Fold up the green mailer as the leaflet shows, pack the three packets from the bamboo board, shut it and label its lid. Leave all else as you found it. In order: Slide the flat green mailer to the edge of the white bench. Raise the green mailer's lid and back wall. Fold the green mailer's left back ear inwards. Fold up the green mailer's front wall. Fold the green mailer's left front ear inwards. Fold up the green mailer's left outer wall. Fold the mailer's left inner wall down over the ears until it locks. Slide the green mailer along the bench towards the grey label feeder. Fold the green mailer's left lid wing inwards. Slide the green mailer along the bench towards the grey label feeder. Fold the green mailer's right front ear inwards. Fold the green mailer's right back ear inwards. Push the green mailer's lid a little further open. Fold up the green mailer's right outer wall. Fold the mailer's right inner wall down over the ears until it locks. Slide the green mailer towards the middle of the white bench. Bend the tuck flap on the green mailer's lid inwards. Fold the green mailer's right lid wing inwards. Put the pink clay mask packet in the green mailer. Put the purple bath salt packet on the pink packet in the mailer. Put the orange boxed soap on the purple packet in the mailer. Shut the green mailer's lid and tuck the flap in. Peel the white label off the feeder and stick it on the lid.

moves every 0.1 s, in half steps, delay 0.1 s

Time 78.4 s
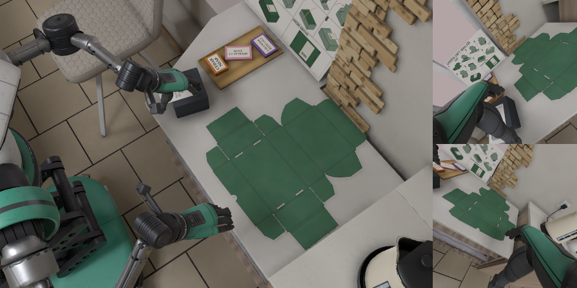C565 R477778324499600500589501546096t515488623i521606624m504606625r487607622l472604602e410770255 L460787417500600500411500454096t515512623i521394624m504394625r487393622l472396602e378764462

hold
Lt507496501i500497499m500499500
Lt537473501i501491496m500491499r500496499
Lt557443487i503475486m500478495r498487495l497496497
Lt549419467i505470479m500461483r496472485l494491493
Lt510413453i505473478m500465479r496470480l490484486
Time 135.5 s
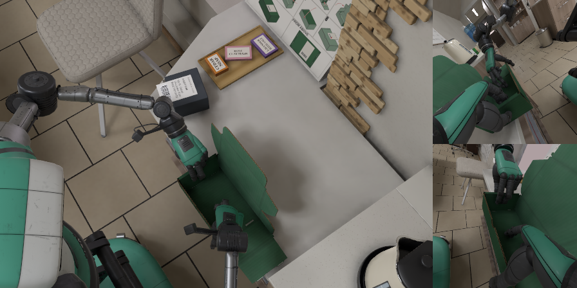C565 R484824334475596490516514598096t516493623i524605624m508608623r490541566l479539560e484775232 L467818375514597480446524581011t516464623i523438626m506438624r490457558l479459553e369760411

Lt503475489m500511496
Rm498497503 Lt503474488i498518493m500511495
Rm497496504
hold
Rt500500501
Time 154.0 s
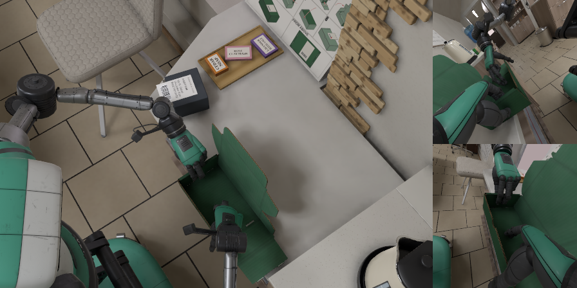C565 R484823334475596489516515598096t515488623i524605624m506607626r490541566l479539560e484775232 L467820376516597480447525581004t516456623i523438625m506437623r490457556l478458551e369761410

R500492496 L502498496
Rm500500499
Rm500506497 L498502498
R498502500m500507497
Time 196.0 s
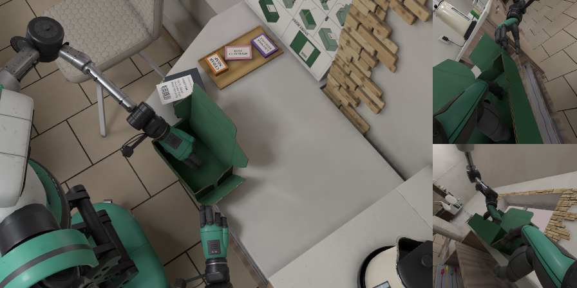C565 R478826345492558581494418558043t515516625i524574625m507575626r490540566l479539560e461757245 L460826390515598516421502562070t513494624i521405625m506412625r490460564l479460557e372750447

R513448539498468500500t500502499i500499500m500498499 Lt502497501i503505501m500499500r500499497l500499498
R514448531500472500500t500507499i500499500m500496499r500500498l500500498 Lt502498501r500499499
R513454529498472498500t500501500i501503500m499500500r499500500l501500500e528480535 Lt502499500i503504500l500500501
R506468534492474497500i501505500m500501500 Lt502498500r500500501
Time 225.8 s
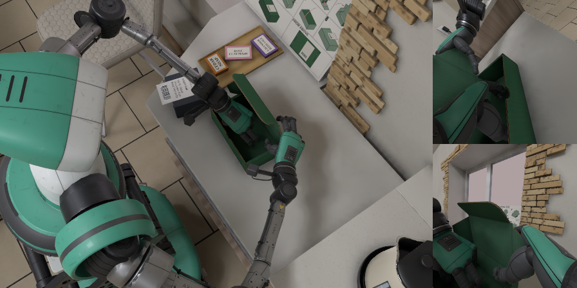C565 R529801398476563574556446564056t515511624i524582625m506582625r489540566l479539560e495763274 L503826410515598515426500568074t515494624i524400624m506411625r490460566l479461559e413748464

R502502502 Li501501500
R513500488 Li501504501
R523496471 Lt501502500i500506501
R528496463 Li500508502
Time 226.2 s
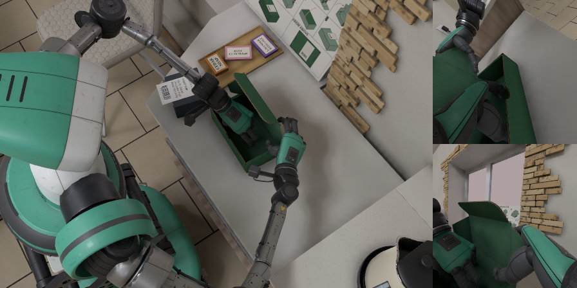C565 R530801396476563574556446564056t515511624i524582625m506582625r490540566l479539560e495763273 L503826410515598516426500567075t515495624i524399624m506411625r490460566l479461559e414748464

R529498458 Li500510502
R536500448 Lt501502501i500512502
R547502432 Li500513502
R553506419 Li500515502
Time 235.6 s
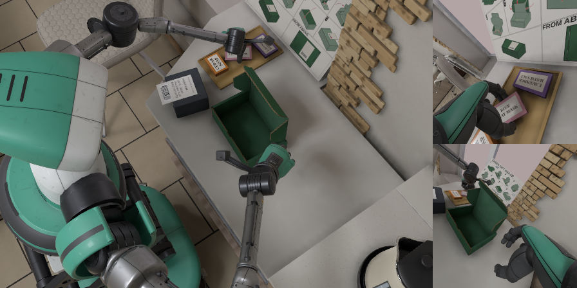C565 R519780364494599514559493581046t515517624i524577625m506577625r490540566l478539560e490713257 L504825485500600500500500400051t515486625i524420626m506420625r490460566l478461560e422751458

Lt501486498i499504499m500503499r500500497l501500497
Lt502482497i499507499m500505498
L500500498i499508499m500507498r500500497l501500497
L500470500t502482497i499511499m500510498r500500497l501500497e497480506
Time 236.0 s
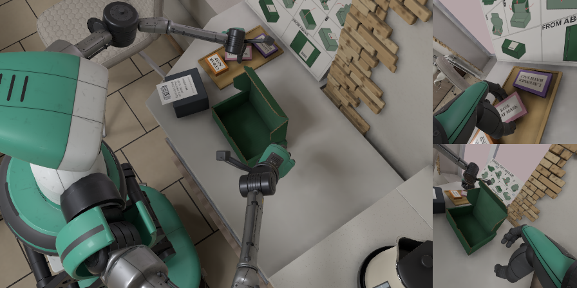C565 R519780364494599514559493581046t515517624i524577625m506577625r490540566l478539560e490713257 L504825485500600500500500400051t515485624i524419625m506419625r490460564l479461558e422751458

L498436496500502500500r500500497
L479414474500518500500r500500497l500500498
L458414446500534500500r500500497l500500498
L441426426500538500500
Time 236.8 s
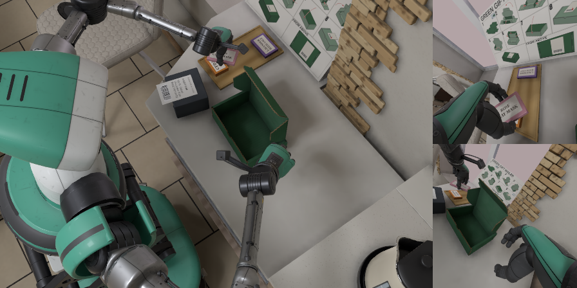C565 R519781364494599514559493581046t515517624i524577625m506577625r490540566l478539560e490713257 L490801465500600500468500405050t515485624i524420625m507420625r490459557l479460552e402739470

L476494378498550502500r499499499l500499499e496498500
L498508375498554502500e521506494
L518514375498556502500e543508487
L539518381498552502500r500498499l500499500e564512479
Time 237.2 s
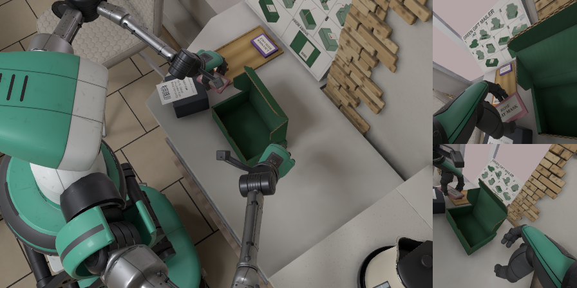C565 R519780364494599514559493581046t515517624i524577625m506577625r490540566l478539560e490713257 L484799439500600500438500422050t515485624i524420625m507420625r490458556l478459551e400738470

L558520391500544500500e579514469
L578522407500534500500e588516460
L586520426498528500500e581514454
L559512457498516498500e549508470
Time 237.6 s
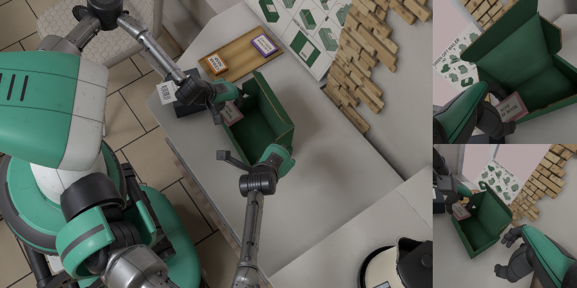C565 R519780364494599513559493581046t515517624i524577625m506577625r490540566l478539560e490713257 L496804416499600501416500446050t515485624i524420625m507420625r490457556l478458551e416741464

L522502485
L500500500500500498500
L498498502
L506504499
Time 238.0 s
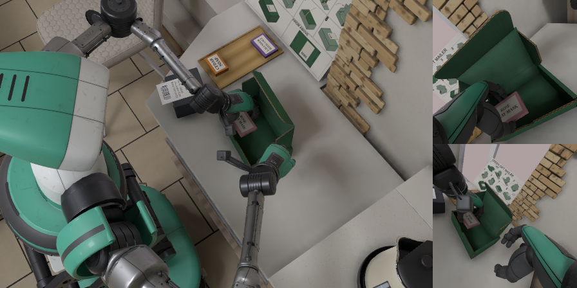C565 R519780364494599513559493581046t515517624i524577625m506577625r490540566l478539560e490713257 L504805410499600500412499453050t515485624i524420625m507420625r490457556l478458551e423742460

L540526483500506500500
L567550472500512500500
L552560478
L519562492500504498500
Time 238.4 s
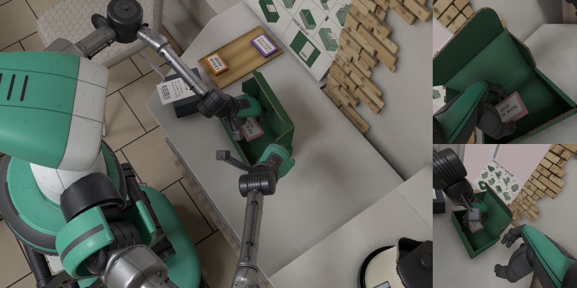C565 R519780364494599513559493581046t515517624i524577625m506577625r490540566l478539560e490713257 L511811407499600500410499456050t515485624i524420625m507420625r490457556l478458551e428745455

L500562500e503524490
L496556500t500487498i500507499m499507498
L500534500t500495500i500503500m500502500
Lt500501500i500499500m500499500
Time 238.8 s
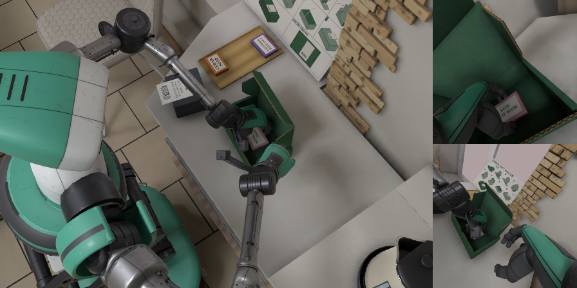C565 R519780364494599514559493581046t515517624i524577625m506577625r490540566l478539560e490713257 L513824406499600500409499458050t515485624i524420625m506420625r490457556l478458551e430751452

Lt500501500i500498500m500498500
Lt500501500i500498500m500497500
Lt500501500i500497500m500497500
Lt500506500i500495500m500494500r500501501l500501501
Lt500505500i500496500m500494500r500501502l500500503
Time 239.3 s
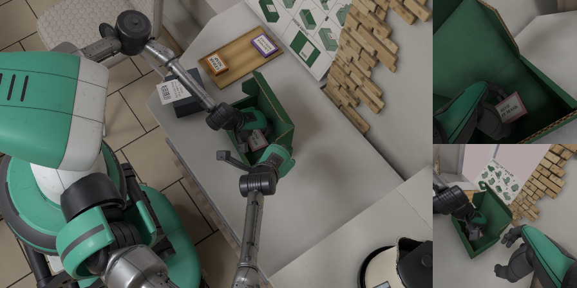C565 R519780364494599514559493581046t515517624i524577625m506577625r490540566l478539560e490713257 L514825406500600500409500458055t515488625i524418625m506417625r490457556l478458551e430752452

Lm500494500r500502506l500501504
Lr500501504l501502506
L500494500r500501507
L500462500r500501505l500500502
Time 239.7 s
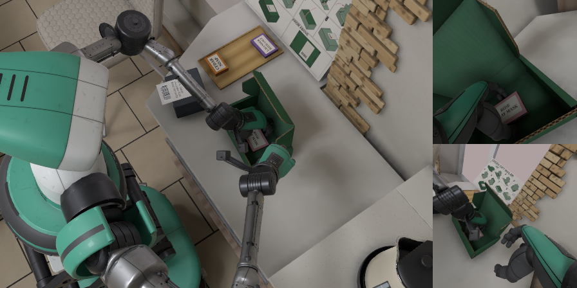C565 R519780364494599514559493581046t515517624i524577625m506577625r490540566l478539560e490713257 L514825406500600500409500458065t515492625i524414625m506411625r490459561l478459555e430752452

L498426500m500501500r500501503l500500502
L486408500m500503500r500500502e492454519
L468410500r500500501l501501502
L435426513
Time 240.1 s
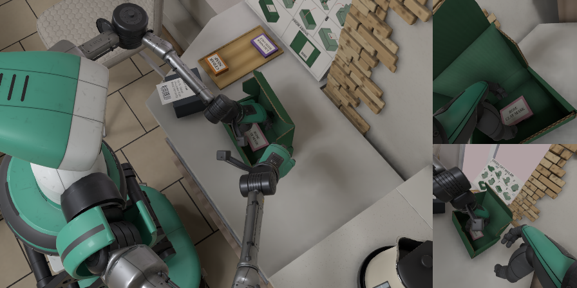C565 R520780364494599514559493581046t515517624i524577625m506577625r490540566l478539560e490713257 L512813406500600500409500458065t515493625i524414625m506412625r490460565l478460559e429746454

L407448533500498502500t500501500i500499500
L400468562e404476559
L411480585498496502500e388478555
L429488603498496502500e382482544
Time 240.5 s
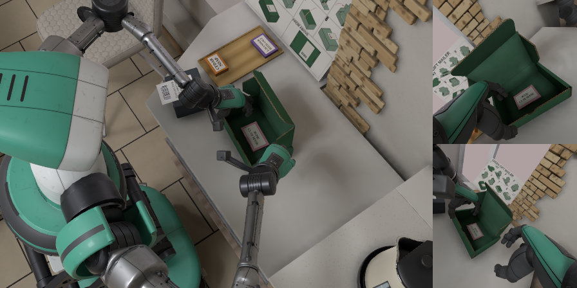C565 R520781364494599514559493581046t515517624i524577625m506577625r490540566l478539560e490713257 L496800413500600501410501457065t515493625i524413625m506413625r490460566l479461560e414740465

L445490613500496502500e383484532
L457492620500496502500e390486521
L470492622500494500500e408488508
L496500621500492502500
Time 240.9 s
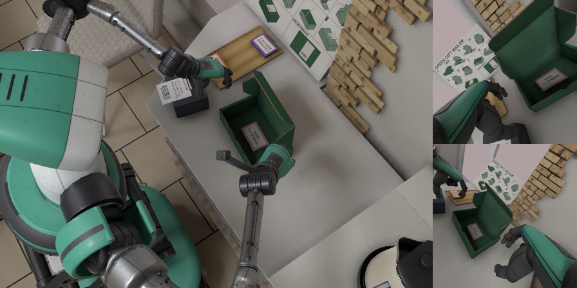C565 R519780364494599514559493581046t515517624i524577625m506577625r490540566l478539560e490713257 L483798437500600500411500455065t515493625i524413625m506413625r490460566l479461560e389736472

L528506618500492500500
L555514608500492500500
L574518600500494500500
L587522589502494500500e574506494
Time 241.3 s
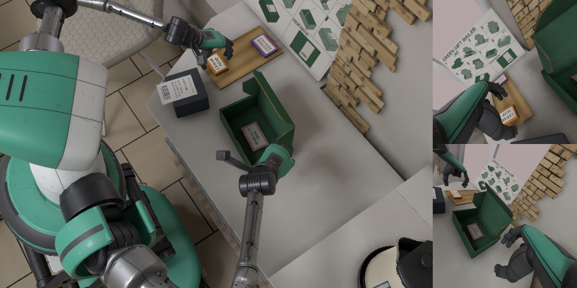C565 R519780364494599514559493581046t515517624i524577625m506577625r490540566l478539560e490713257 L487799462499600500414499450065t515493625i524413625m506413625r490460566l479461560e385736472

L594524582502494498500e587508486
L599526575502496498500e596514477
L601526569502496498500e603518466
L593526558502496500500
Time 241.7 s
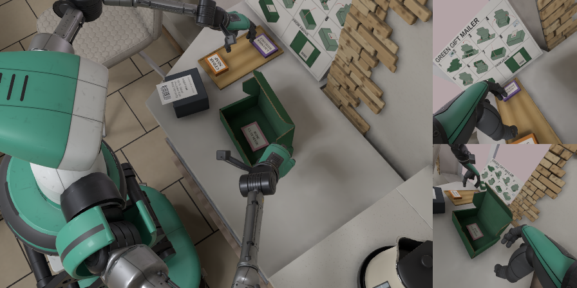C565 R520780364494599514559493581046t515517624i524577625m506577625r490540566l478539560e490713257 L507804480499600499415499447065t515494625i524413625m506413625r490460566l479461560e403738470

L586524549502496498500
L571518536504496498500
L538510518
hold
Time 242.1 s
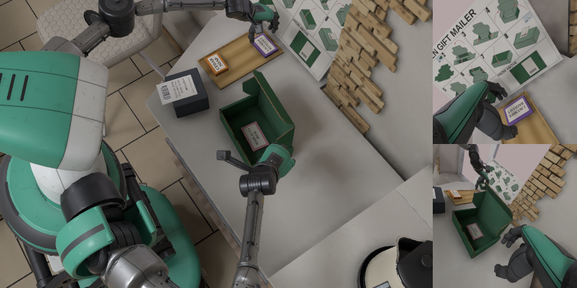C565 R520781364494599513559493581046t515517624i524577625m506577625r490540566l478539560e490713257 L525810492499600499417498444065t515494625i524413625m506413625r490460566l479461560e424743459

hold
hold
hold
hold
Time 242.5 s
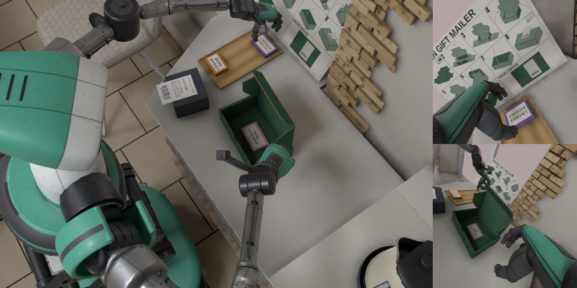C565 R519780364494599514559493581046t515517624i524577625m506577625r490540566l478539560e490713257 L526810492499600500417500444065t515494625i524413625m506413625r490460566l479461560e425744458

L500500496
hold
hold
hold
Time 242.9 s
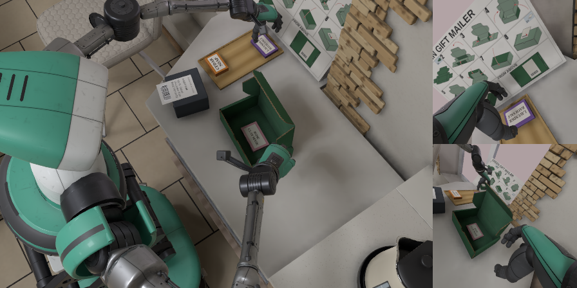C565 R519780364494599514559493581046t515517624i524577625m506577625r490540566l478539560e490713257 L526810492499600500417500444065t515494625i524413625m506413625r490460566l479461560e425744458

L498540498
L496578496
L496580496
L496552498
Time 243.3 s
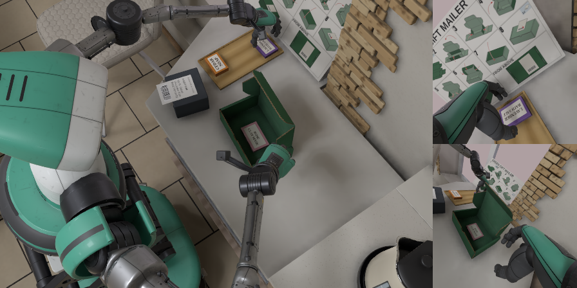C565 R519780364494599514559493581046t515517624i524577625m506577625r490540566l478539560e490713257 L526818491499600500417499444065t515494625i524413625m506413625r490460566l479461560e426748456

L491526493
L483510488t500498500i500503500m500503500e482494518
L485510492t500492500i500510500m500508500
Lt500489500i500514500m500512500
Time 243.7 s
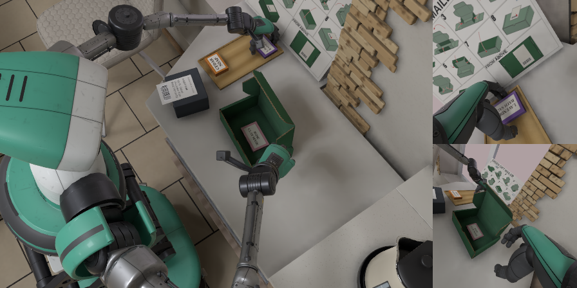C565 R519780364494599514559493581046t515517624i524577625m506577625r490540566l478539560e490713257 L524825490501600501417501444066t515493625i524410625m506414625r490460566l479461560e425750456

Lt500489500i500512500m500512500
Lt500489500i500505500m500505500
Lt500497500i499500500m500501500
L498504498t501490499i499503500m500504499r500500498l500500498
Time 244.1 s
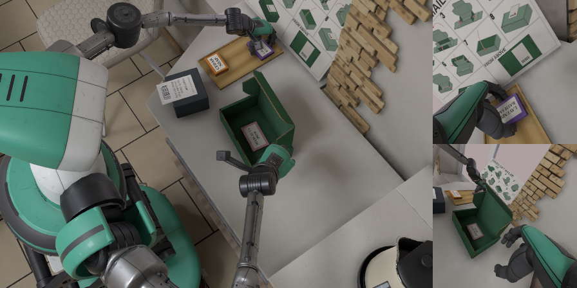C565 R519780364494599514559493581046t515517624i524577625m506577625r490540566l478539560e490713257 L523825490500600500417500444051t515489625i524423625m506423626r490460566l479461560e425750457

Lt501484498i499507499m500507498r500500497
L498498500t501483498i499508499m500508498l501500497
L498472500t501482497i499511498m500511497r500500497
L496440496r500500497l501499497
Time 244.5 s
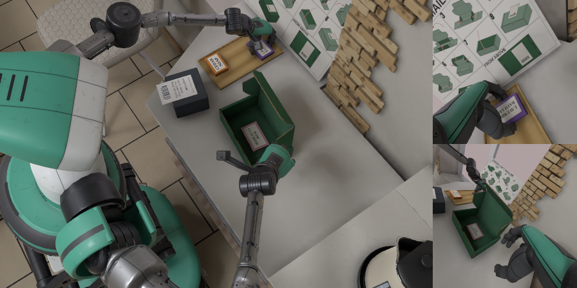C565 R520781364494599514559493581046t515517624i524577625m506577625r490540566l478539560e490713257 L523825490499600500417499444050t515487625i523422625m507422625r490460563l479461557e424750457

L478420480500502500500r500500497
L453422459498504500500t501481498m499510498r500500497l500500498
L431438441498504500500r500500497l500500498e415458548
L417454429e412464540
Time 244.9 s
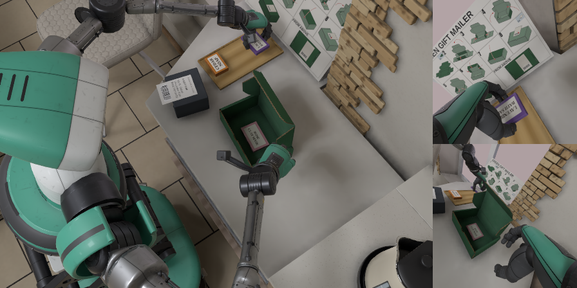C565 R520780364494599514559493581046t515517624i524577625m506577625r490540566l478539560e490713257 L518811485500600500416500445050t515488624i523423625m507423625r490460560l479460555e415742464

L412468421498504502500m500509498r500499498l500499498e415476530
L414472417498504502500e424484521
L416476413498504502500e431488514
L419480411498504502500i500509499r499499499l500499499
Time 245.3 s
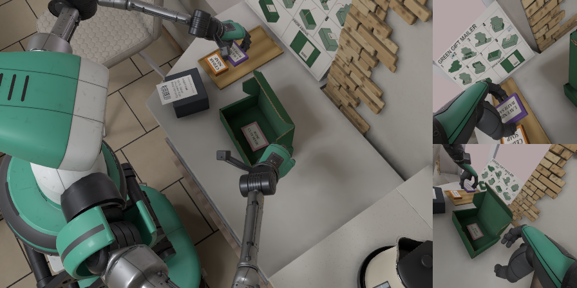C565 R519781364493599514559493581046t515517624i524577625m506577625r490540566l478539560e490713257 L498802467500600501415501447050t515488625i523423625m506423625r490459558l479459552e396737471

L427482406498504502500
L440488398498504502500
L471496391498506502500r500499499
L503502385498508502500e563502491
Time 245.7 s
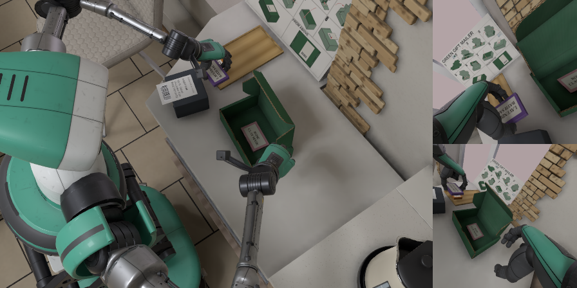C565 R519780364494599514559493581046t515517624i524577625m506577625r490540566l478539560e490713257 L484798447501600501414501450050t515488625i524423625m507423625r490458557l478458551e386736472

L527508382498508502500e589502486
L541510387500508502500
L552516395500506502500
L563518404500506502500
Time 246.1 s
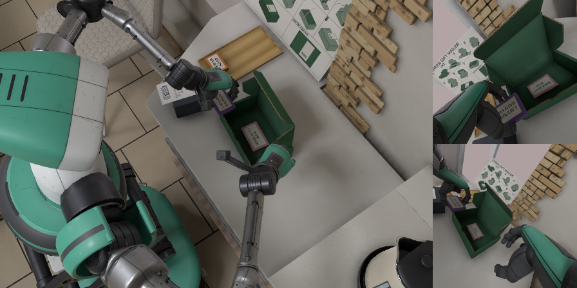C565 R520780364494599513559493581046t515517624i524577625m506577625r490540566l478539560e490713257 L491800422500600500411500455050t515488625i524423625m507423625r490458556l478458551e403737470

L582522422500506500500e603516446
L590522441e588512444
L561514469e550508464
hold
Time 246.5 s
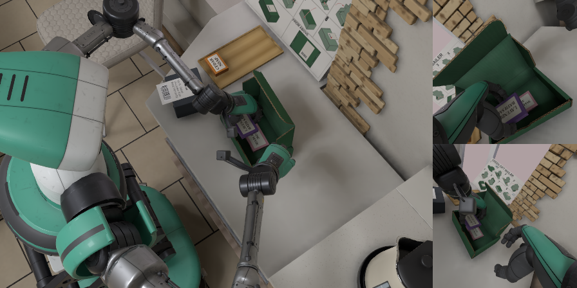C565 R520780364494599513559493581046t515517624i524577625m506577625r490540566l478539560e490713257 L508805407498600500410499457050t515488625i524423625m507423625r490458556l478458551e425741458

hold
hold
hold
hold
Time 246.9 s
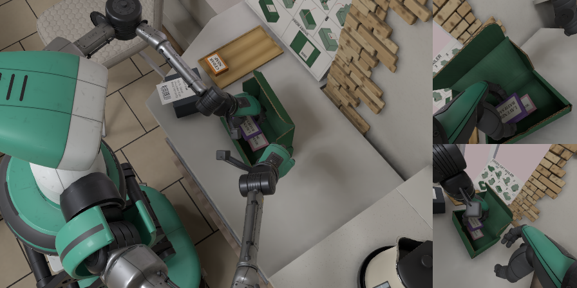C565 R519780364494599513559493581046t515517624i524577625m506577625r490540566l478539560e490713257 L508805407499600500410499457050t515488625i524423625m507423625r490458556l478458551e427742457

hold
L500498502
hold
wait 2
L518538500
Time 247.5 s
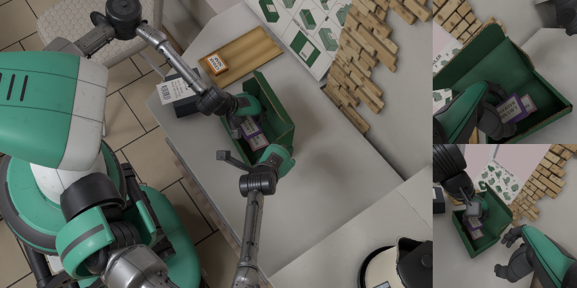C565 R519780364494599514559493581046t515517624i524577625m506577625r490540566l478539560e490713257 L509805407499600500410499457050t515488625i524423625m507423625r490458556l478458551e427742457

L534576500
L524586499
L508570499t500485498i499507499m500507498r500499500e508528485
L500540498t500495500i500502500m500502500
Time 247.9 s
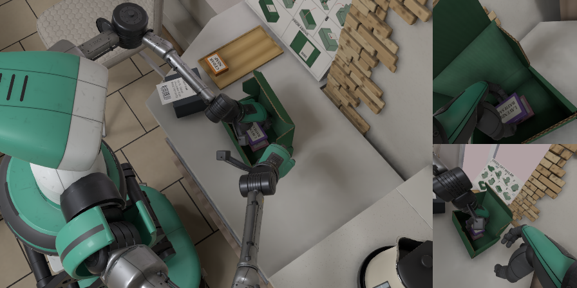C565 R520781364494599513559493581046t515517624i524577625m506577625r490540566l478539560e490713257 L513818407499600500410499457050t515488625i524423625m507423625r490458556l478458551e430748453

Lt500501500i500499500m500499500r500501500
Lt500501500i500499500m500499500r500501500
Lt500501500i500498500m500498500
Lt500502500i500498500m500498500
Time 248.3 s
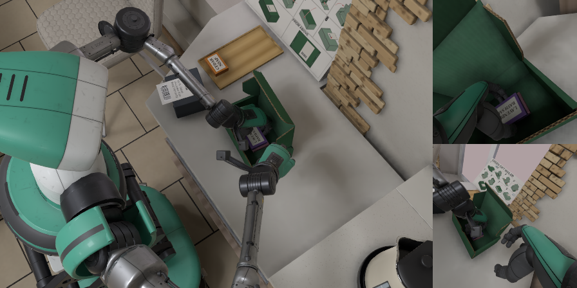C565 R519780364494599514559493581046t515517624i524577625m506577625r490540566l478539560e490713257 L513823406499600500410499457053t515490625i524422625m507422626r490458556l478458551e430750452

Lt500505500i500493500m500493500r500500501l500501501
Li500493500m500493500r500502503l500501504
Lt500501500r500501506l500501503
Lr500501504l501501506
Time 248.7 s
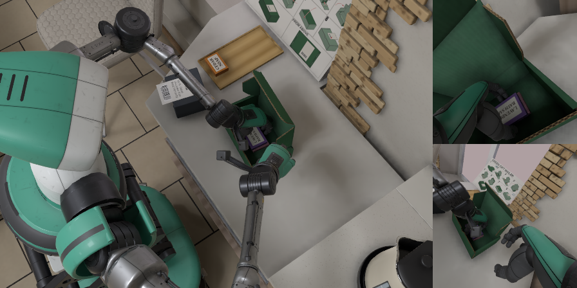C565 R519780364494599514559493581046t515517624i524577625m506577625r490540566l478539560e490713257 L513823407499600500410499457061t515493625i524417625m507417626r490458557l478459552e430750452

L500494500t500498500r500500503
L500462500r500500502l501501504
L496426500r500500502
L472410499r500500502e483456526
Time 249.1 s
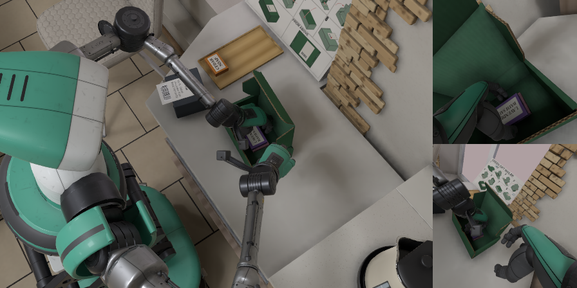C565 R520781364494599514559493581046t515517624i524577625m506577625r490540566l478539560e490713257 L513820407499600500410499457064t515493625i524414625m507414625r490460563l479461558e430748453

L444414502r500500502e466456536
L418436523r500500502e437466549
L403460549t500499500i499501500m500501500e410476559
L408478577t500496500i499503500m499502500e390482559
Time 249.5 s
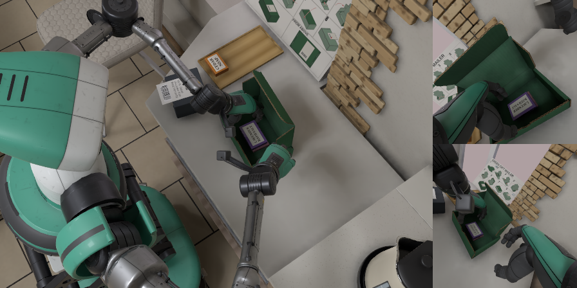C565 R520780364494599514559493581046t515517624i524577625m506577625r490540566l478539560e490713257 L503802409500600500410500457064t515493625i524414625m507414625r490460565l479461559e422740461

L423486597t500499500i500501500m500501500e379484550
L440488610e379484536
L453490616498498502500e386484523
L464492621
